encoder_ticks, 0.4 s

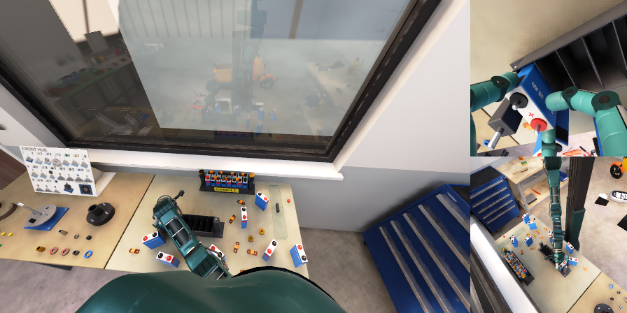R joints -78 20 83 -7 -57 -157, 178 499 961, -10 16 -98, -50 -86 -9, 48, tips 0 -46 152, 5 3 141, -40 23 152. Torso joints 835. Base. Head 34 46. Camera 97 46 1731, 57 39 -72, 56 -83 0
1160,2271,2991,1968,1398,261,48,0,-46,152,5,3,141,-40,23,152,835,0,0,2048,2438,2570

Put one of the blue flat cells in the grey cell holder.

1158,2271,2988,1961,1397,261,33,0,-14,143,5,3,142,0,2,135,835,0,0,2048,2438,2570
